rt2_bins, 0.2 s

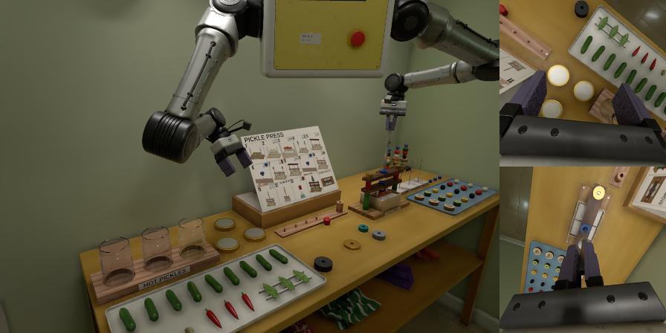R 347 -405 357, -22 13 -97, 49 87 1, 9. L 93 214 279, -35 -51 -79, -83 55 2, 94. Base. Camera -874 232 594, 95 -5 -31, -5 -100 0

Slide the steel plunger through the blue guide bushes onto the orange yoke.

0 128 128 124 128 128 128 255 128 128 128 128 128 128 0 128 128 128
